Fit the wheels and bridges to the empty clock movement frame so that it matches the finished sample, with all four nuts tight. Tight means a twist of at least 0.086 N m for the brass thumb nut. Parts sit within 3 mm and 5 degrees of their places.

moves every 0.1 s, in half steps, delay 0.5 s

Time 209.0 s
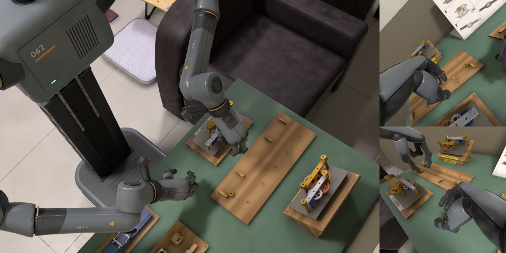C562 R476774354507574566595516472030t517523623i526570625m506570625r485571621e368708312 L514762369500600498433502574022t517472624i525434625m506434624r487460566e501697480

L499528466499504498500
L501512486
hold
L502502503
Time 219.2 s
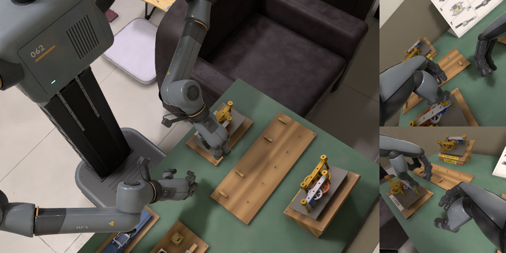C562 R476774354507574566595516472030t517523623i526570625m506570625r485571621e368708312 L501766372501600498427503568025t517473623i525432625m506431625r487460566e497704478

L538500489t497495499
L523502468t499496499
L501502458t501498500
L476500467t502499500
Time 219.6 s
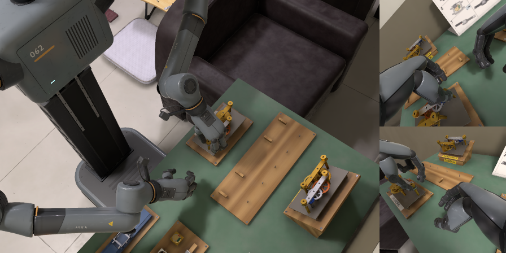C562 R476773354507574566595516472030t517523623i526570625m506570625r485571621e367708312 L500766377501600498427502568030t520478624i525432625m506431625r487460566e497702483

L462500487
L465500511e494504506
L477500527e496490521
R500500500 L493498532
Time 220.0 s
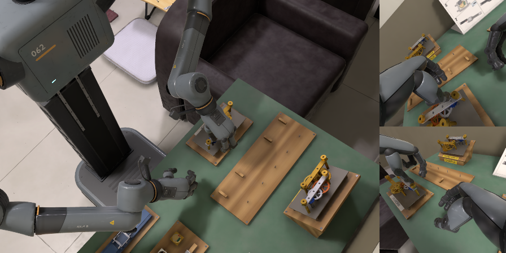C562 R477774354507574566595516472030t517523623i526570625m506570625r485571621e368708312 L507766376501600498427502568028t515476624i525432625m506431625r487460566e498701482

L507500528
R501500502 L519500524t496503501
L528500521t495501500
L536500507t495498500
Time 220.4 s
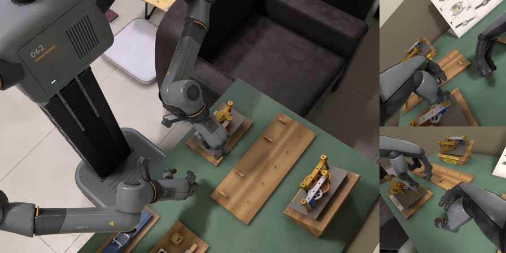C562 R476774354507574566595516472030t517523623i526570625m506570625r485571621e368708312 L501766372501600498427503568026t517474623i525432625m506431625r487460566e497705478

L538500489t497495499
L523502468t499495499
R498500497 L503502457t501498500
L476500467t502499500
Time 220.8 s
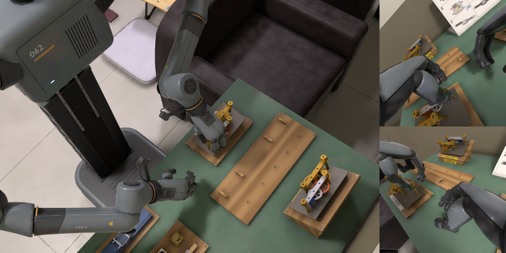C562 R476774354507574566595516472030t517523623i526570625m506570625r485571621e368708312 L500766377501600498427502568030t520478624i525432625m506431625r487460566e497702483

L461500488t502500500
L465500511
L478500526e498492520
L495500531
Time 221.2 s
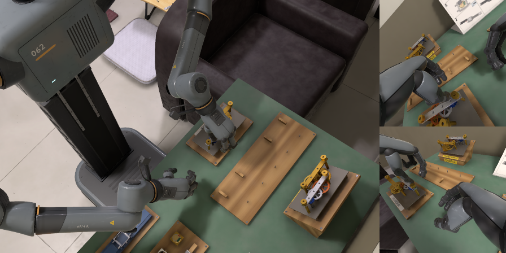C562 R477774354507574566595516472030t517523623i526570625m506570625r485571621e368708312 L507766376501600498427502568028t515476624i525432625m506431625r487460566e498701482

L507498528t498504501
R501498502 L520498526
L528500521t495502500
R504500502 L536500507t495498499
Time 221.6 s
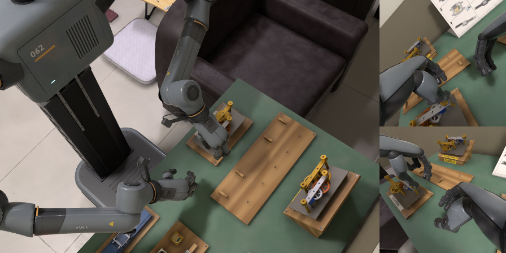C562 R476774354507574566595516472030t517523623i526570625m506570625r485571621e368708312 L501766372501600498427502568025t517473624i525432625m506431625r487460566e497705478

R503502501 L538500489t496495499
L524502470t499495499
L503502457t501497500
L476500467t502499500
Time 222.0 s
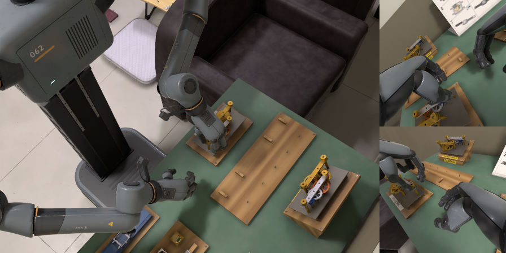C562 R476773354507574566595516472030t517523623i526570625m506570625r485571621e367708312 L500766377501600498427502568031t520479625i525432625m506431625r487460566e497702483

L461500488
R498498501 L464500509
L478500526
L493500532e499482526
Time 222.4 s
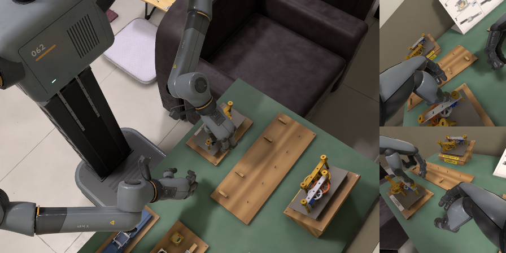C562 R477774354507574566595516472030t517523623i526570625m506570625r485571621e368708312 L507766376501600498427502568028t514476624i525432625m506431625r487460566e498701482

L507500528
R502500503 L519500524t496504500
L526500522
L521498513t495498499
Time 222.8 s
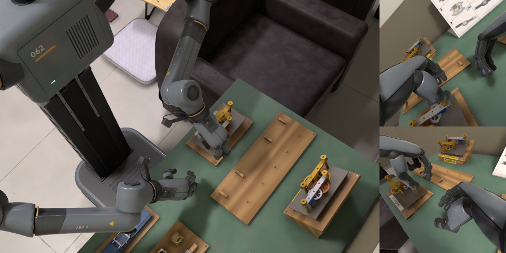C562 R476774354507574566595516472030t517523623i526570625m506570625r485571621e368708312 L501766372501600498427503568026t517474624i525432625m506431625r487460566e497705478

Lt497495499
hold
R498500497 L498500497t501498500
Lt502498500
